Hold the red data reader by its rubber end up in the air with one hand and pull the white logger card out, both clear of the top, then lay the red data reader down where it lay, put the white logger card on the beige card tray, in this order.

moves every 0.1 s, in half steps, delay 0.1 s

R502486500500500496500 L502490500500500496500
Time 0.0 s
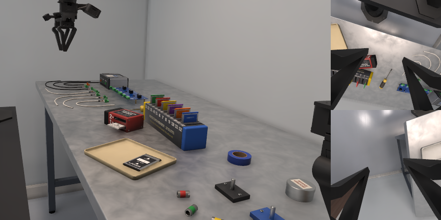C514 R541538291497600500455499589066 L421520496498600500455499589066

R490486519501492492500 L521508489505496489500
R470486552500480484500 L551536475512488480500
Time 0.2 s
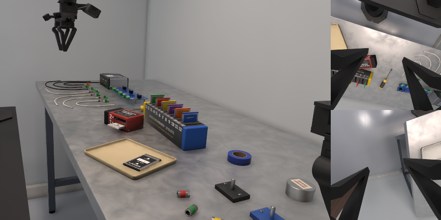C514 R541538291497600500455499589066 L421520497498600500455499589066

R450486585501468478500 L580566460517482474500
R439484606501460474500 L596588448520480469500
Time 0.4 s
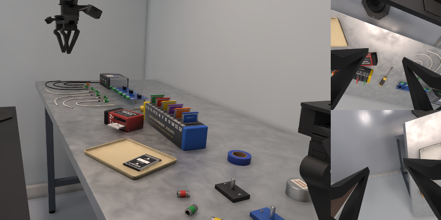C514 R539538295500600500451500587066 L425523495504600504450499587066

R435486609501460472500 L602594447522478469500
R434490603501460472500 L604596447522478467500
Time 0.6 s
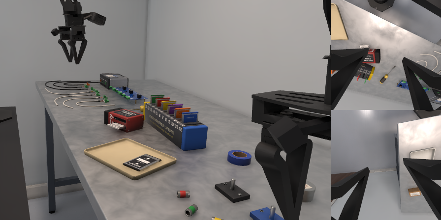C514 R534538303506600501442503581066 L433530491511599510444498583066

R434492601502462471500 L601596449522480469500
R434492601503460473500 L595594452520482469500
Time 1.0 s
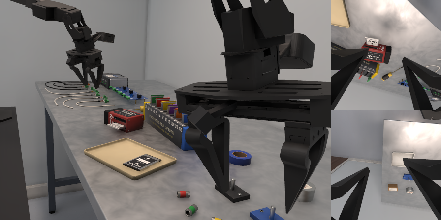C514 R524539320518598504426511567066 L448546483524594524433498575066

R436488599503460473500 L574580463517488476500
R438486600503460473500 L574572465515488474500
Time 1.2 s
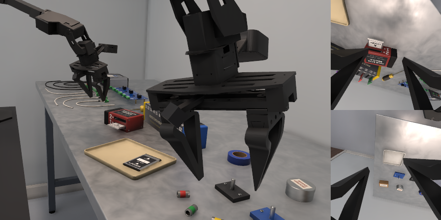C514 R518539328524597506420516558066 L453555481527592530430498571066

R438486598503462473500 L563552470511492478500
R436486601503462473500 L544526478
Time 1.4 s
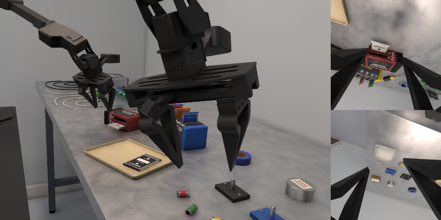C514 R513538335529595509416521550066 L458562478531589535427499568066

R446488583503468479500 L529500486503500490500
R466488553502478486500
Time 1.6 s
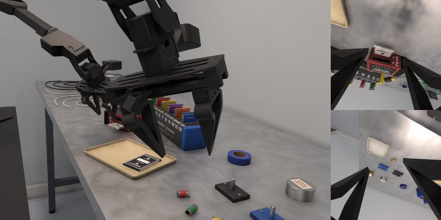C514 R508538343533593512413526541066 L461566477532587537426499567066

hold
hold
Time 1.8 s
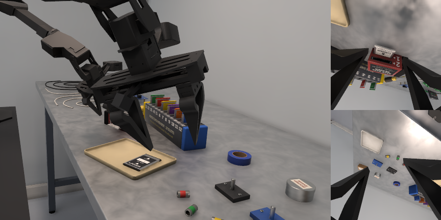C514 R505538348535592514411529535066 L461566477533587538426499567066

L513484492
L520492502501502494500
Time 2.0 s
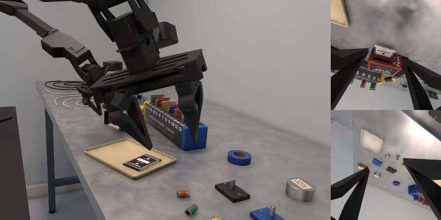C514 R505538348536592514411529535066 L461566477533587538426499567066

L530502512503502492500
L537510520503502492500
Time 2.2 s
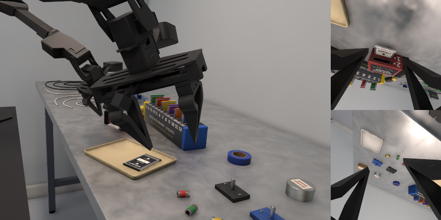C514 R505538348536592514411529535066 L462566477533586538427498568066

L539514523503500492500
L537516524
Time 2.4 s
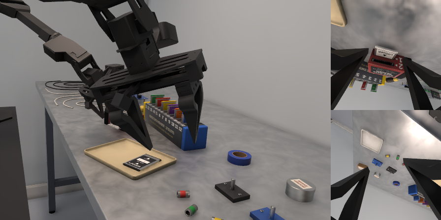C514 R505538348536592514411529535066 L464569479534586539427498569066

L533516520501500494500
L531516518
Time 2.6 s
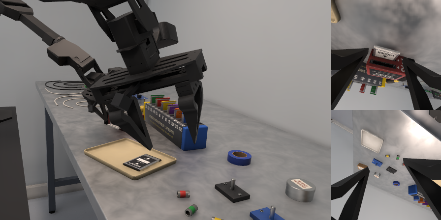C514 R505538348536592514411529535066 L465572481534585540427497569066

L531514518
L526504513
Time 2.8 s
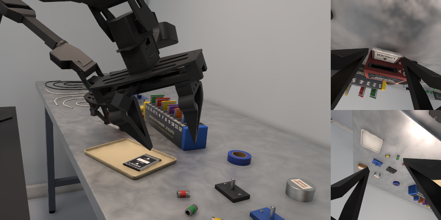C514 R505538348536592514411529535066 L467574482534585540428497569066

L521494507
hold
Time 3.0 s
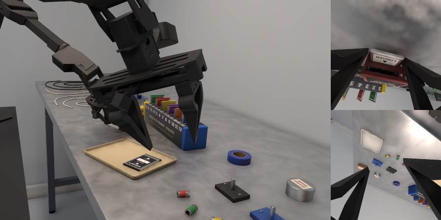C514 R505538348536592514411529535066 L468576483534585540428497569066

L516482500499500492460
L516482500499500492460
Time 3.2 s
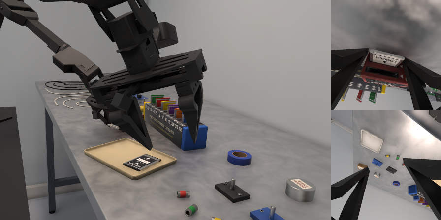C514 R505538348536592514411529535066 L468577483534585540428497569065

L514482500497500494460
L514482500499500494490
L514482500499500494490
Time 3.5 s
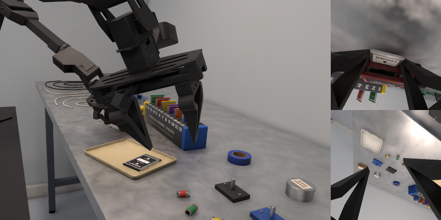C514 R505538348536592514411529535066 L468577483535585540427497569053

L514482500499500494490
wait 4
L501478490499506494500
L485476480499512494500
L470474465499518494500
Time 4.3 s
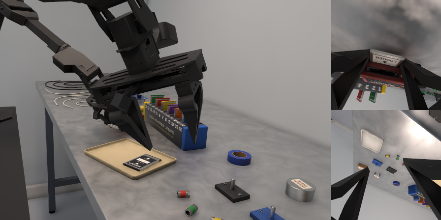C514 R505538348536592514411529535066 L468577483535585540428497569053

L453472449497524494500
L444472438497528494500
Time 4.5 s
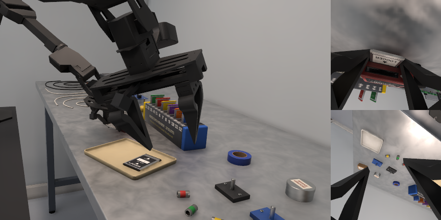C514 R505538348536592514411529535066 L465577482537584539431497572053

L437472429497532494500
L435474430497534494500
